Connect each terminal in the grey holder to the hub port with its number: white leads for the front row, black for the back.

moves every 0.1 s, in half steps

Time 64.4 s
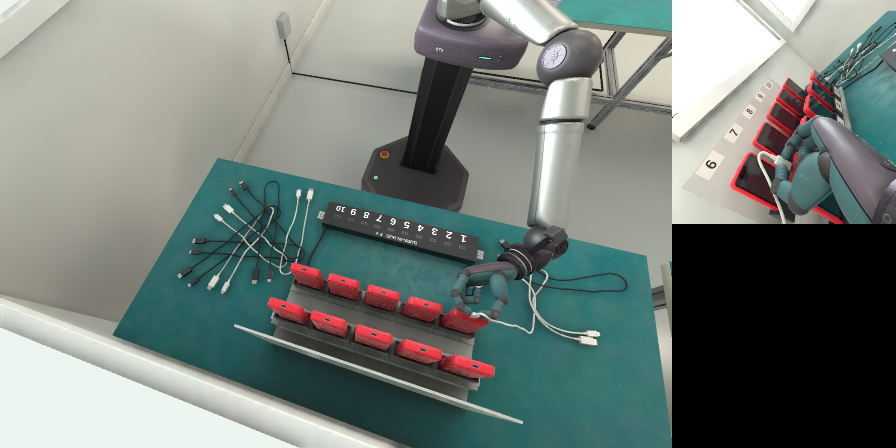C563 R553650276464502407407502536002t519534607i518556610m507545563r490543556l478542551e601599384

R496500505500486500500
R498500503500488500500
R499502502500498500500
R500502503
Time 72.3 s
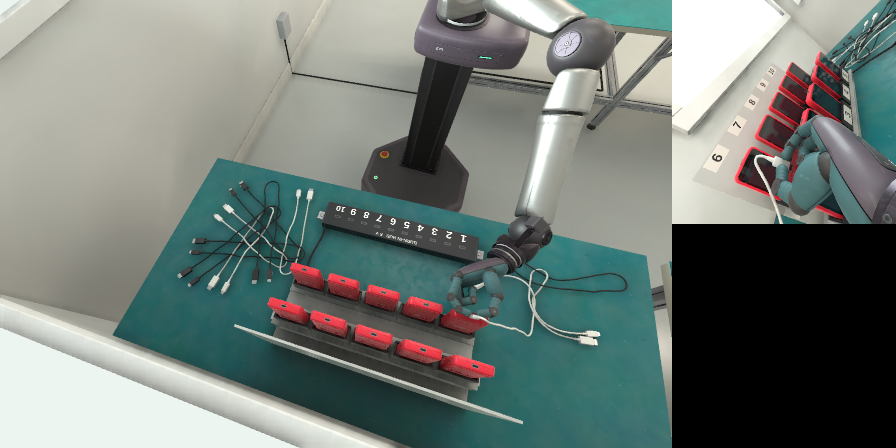C563 R553651275479499402403509521002t518534607i518556610m507545563r490543556l478542551e604595385

R499506504504496498500
R499506504503500500500
hold
hold
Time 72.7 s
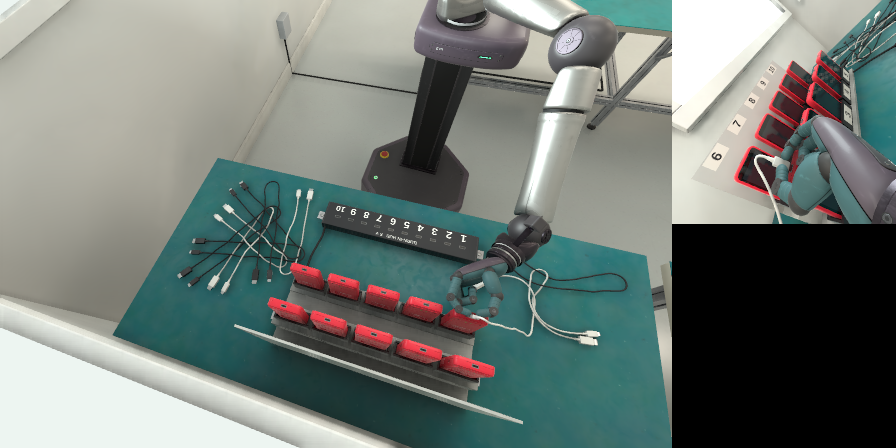C563 R553651275480500402402509520002t518534607i518556610m507545563r490543556l478542551e604594385

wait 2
R499502504502504501500t501516490i503485490
R502496504502508504500i503486491
R502492504502512504500t501515491
R502488504501512506500
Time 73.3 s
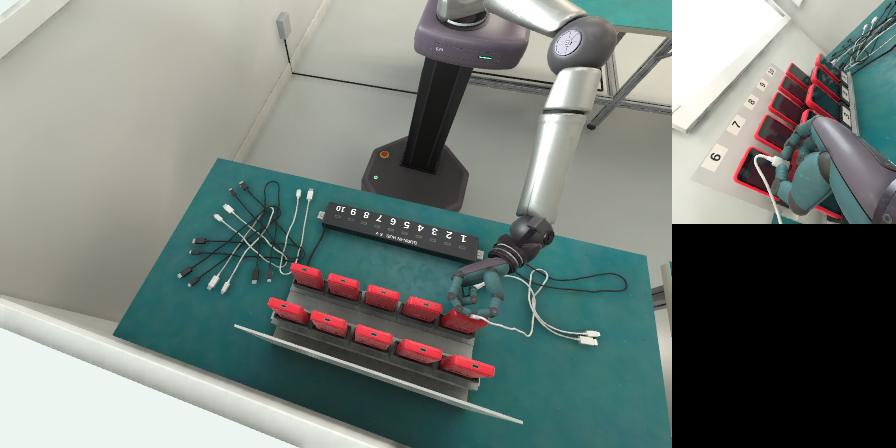C563 R554651276477501403403507523002t518534607i519556610m507545563r490543556l478542551e604594385

hold
hold
R498492503
R498494503500502500500t501514492
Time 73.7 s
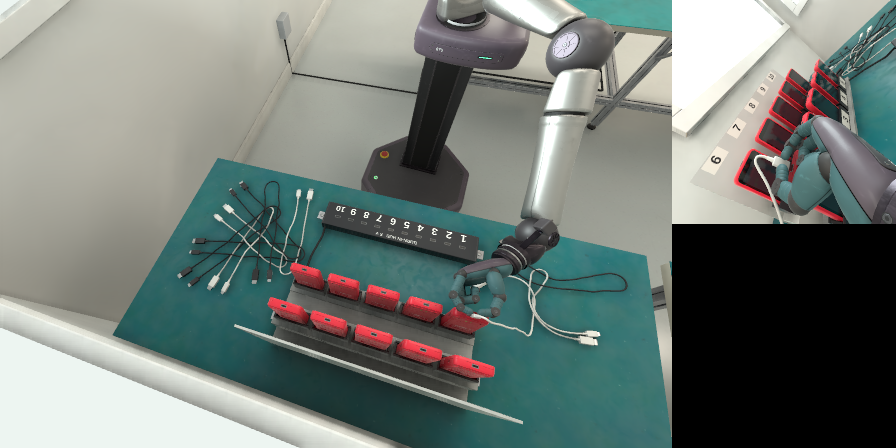C563 R554650276474501404404506526002t518534607i519556610m507545563r490543556l478542551e604595385

hold
hold
hold
hold
